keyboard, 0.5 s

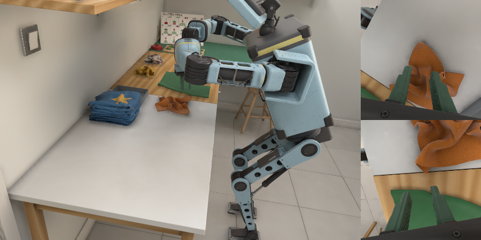R 97 524 1479, 9 100 0, -100 9 3, 31. L 76 538 1309, 8 100 2, -96 9 -27, 30. Base. Camera 691, 4 49 87, 100 -9 0

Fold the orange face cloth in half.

R> a44 f18 s3 L> a37 f15 w7
